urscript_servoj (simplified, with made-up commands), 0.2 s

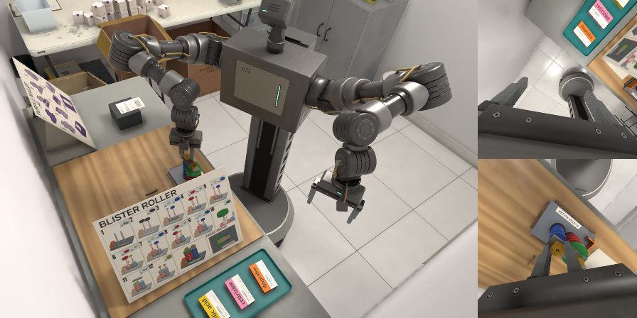R joints 111 20 -107 124 -71 11 169, 424 -133 147, 0 0 -100, -41 91 0, 26. L joints -29 140 31 103 -69 39 137, 479 415 315, 0 0 -100, 0 -100 0, 110. Torso joints 734. Base. Camera 1083 397 1090, -60 -28 -75, -50 86 8
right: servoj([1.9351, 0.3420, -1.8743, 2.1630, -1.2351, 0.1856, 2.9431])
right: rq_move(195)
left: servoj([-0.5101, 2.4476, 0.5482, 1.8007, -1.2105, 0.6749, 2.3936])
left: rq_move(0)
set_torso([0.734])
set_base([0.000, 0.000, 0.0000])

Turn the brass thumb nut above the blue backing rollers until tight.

right: servoj([1.9349, 0.3415, -1.8746, 2.1620, -1.2351, 0.1857, 2.9426])
right: rq_move(160)
left: servoj([-0.5102, 2.4478, 0.5480, 1.7999, -1.2105, 0.6752, 2.3930])
set_base([0.000, 0.000, -0.0001])
